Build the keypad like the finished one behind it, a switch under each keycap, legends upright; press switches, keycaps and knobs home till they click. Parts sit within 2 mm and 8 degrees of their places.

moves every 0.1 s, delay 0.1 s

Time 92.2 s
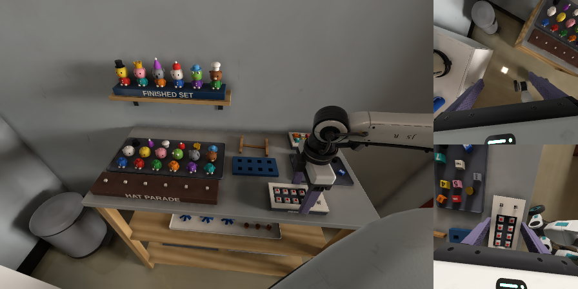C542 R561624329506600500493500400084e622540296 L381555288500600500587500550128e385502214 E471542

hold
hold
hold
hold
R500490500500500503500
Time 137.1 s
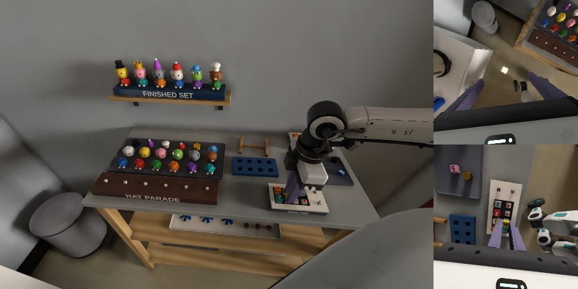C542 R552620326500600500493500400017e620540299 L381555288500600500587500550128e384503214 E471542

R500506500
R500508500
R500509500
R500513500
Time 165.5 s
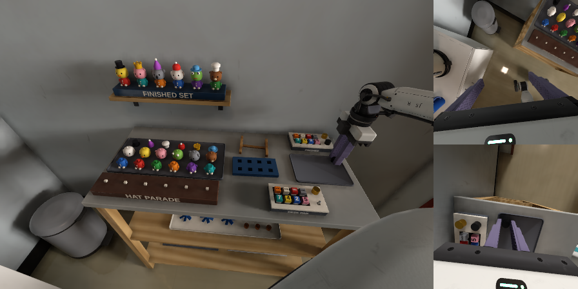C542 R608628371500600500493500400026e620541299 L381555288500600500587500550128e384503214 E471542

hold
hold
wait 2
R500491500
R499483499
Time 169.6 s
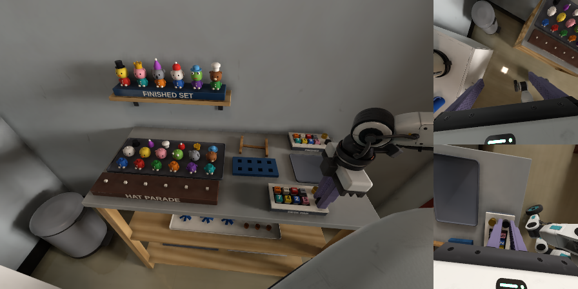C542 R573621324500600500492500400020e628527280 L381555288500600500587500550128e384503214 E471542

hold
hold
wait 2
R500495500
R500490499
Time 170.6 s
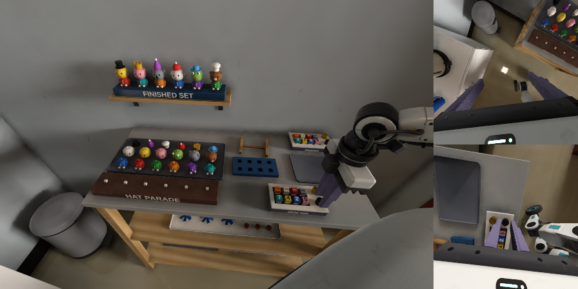C542 R573618323500600500492500400026e628526279 L381555288500600500587500550128e384503214 E471542

hold
R500500500500500500474
hold
hold
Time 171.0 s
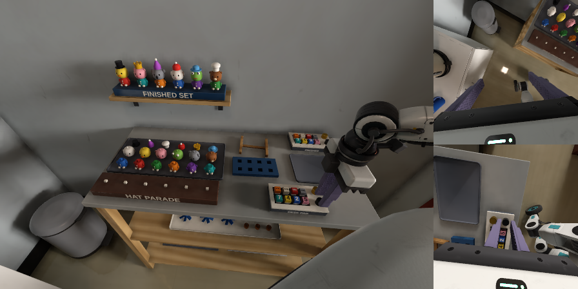C542 R573618323500600500492500400024e628526279 L381555288500600500587500550128e384503214 E471542

hold
hold
R500503500
R500505500
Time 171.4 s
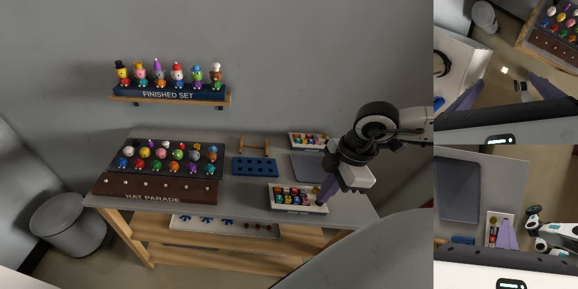C542 R573618323500600500492500400000e628526279 L381555288500600500587500550128e384503214 E471542

R500508500
R500510500
R501515500
R500518500
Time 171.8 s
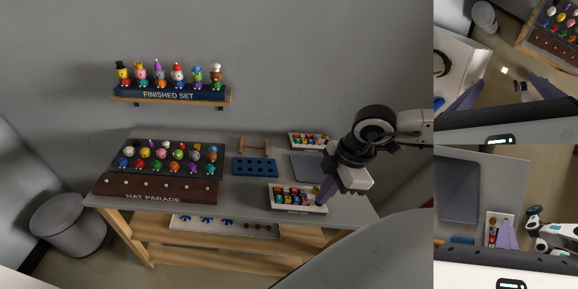C542 R574620324501600501492501400000e629527280 L381556288500600500587500550128e384503215 E471542

R501519500
hold
hold
hold
R500507500
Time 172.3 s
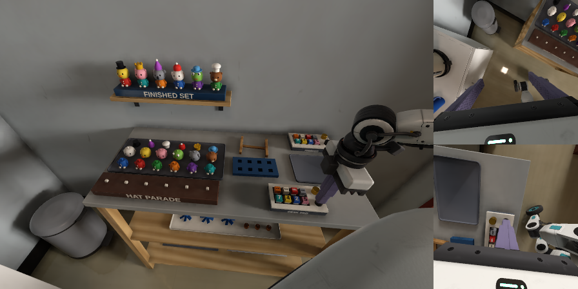C542 R574620324501600501492501400000e629526280 L381556288500600500587500550128e385503215 E471542

R501497501e502503496
R501494504
R500494508
R500497515
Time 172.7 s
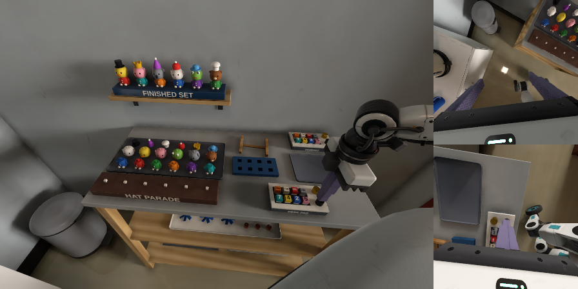C542 R574617325501600500492500400000e629527279 L381555288500600500587500550128e384503214 E471542

R502500522
R502502518
R501503511
R500504505
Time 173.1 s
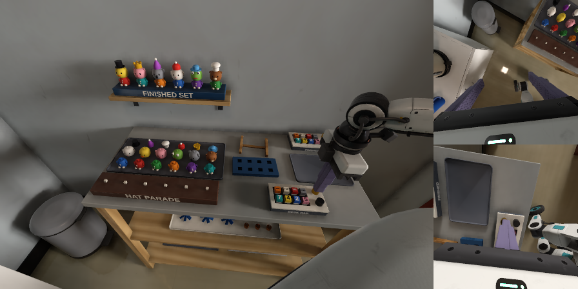C542 R574618332500600500492500400000e627530283 L381555288500600500587500550128e384503214 E471542

R500505501
R500507500
R501510500
R501515500
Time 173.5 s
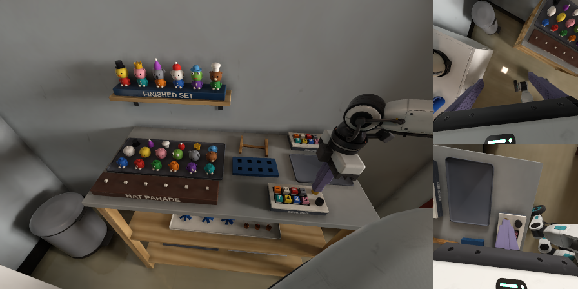C542 R574619333500600501492501400000e627530285 L381555288500600500587500550128e384503215 E471542

R501519500
R501519500
hold
hold
hold
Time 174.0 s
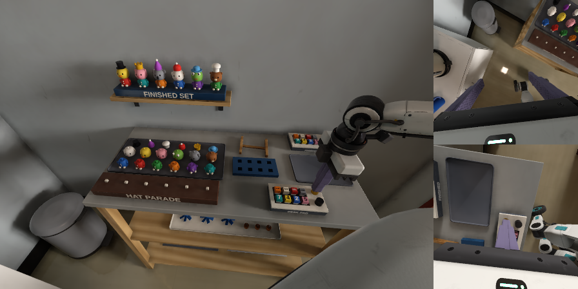C542 R574619334501600501492501400000e627530286 L381556288500600500587500550128e385503215 E471542

R501507500
R500497499
R496494497
R491494493
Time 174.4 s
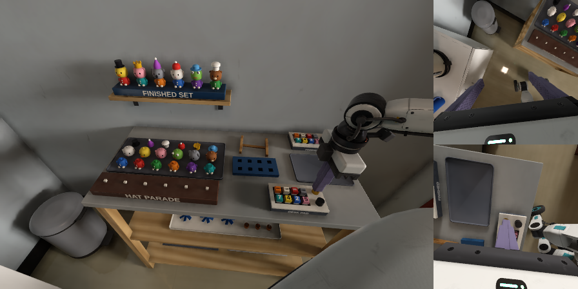C542 R574618332500600500492500400000e627530284 L381555288500600500587500550128e384503214 E471542

R482497487
R477500484
R481502486
R487503491
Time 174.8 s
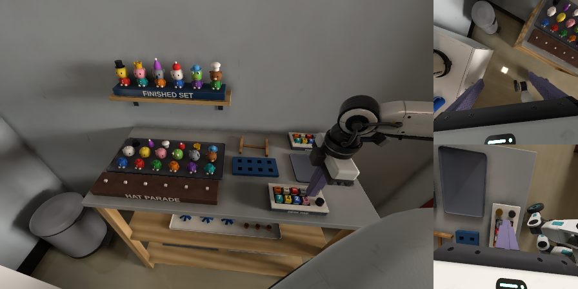C542 R566617327501600500492500400000e626531286 L381555288500600500587500550128e384503214 E471542

R494507496
R498511499
R500512500
R501511500
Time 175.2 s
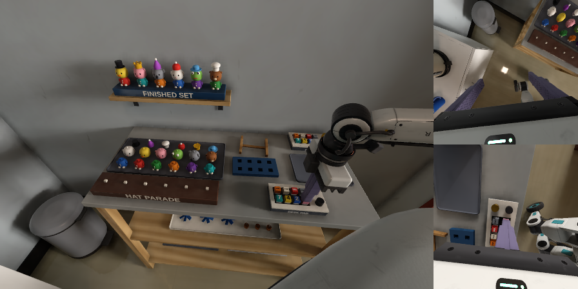C542 R564621325501600500492500400000e626532288 L381555288500600500587500550128e384503214 E471542

R501514500
R501518500
R501519500
hold
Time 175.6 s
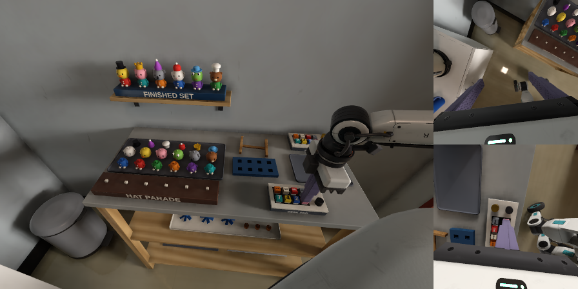C542 R564621326501600501492501400000e626532290 L381556288500600500587500550128e385503215 E471542

R501502502500500500510
R501502502500500500505
hold
hold
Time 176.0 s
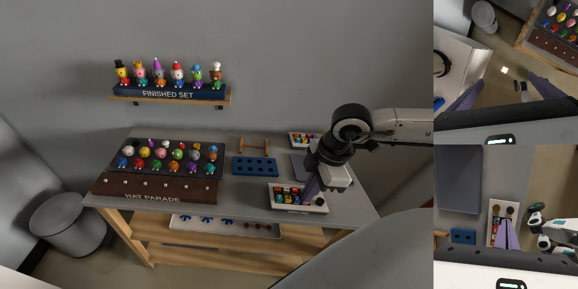C542 R564620326501600502492502400009e625532288 L381555288500600500587500550128e384503214 E471542

hold
hold
hold
R500498502499500501500
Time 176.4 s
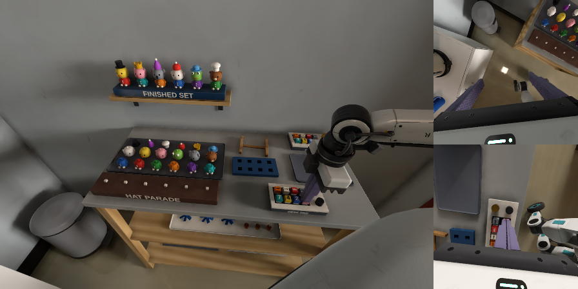C542 R564621325501600501492501400000e626532288 L381555288500600500587500550128e384503215 E471542

R499494503
R495493508
R490495514
R488500518499500500500
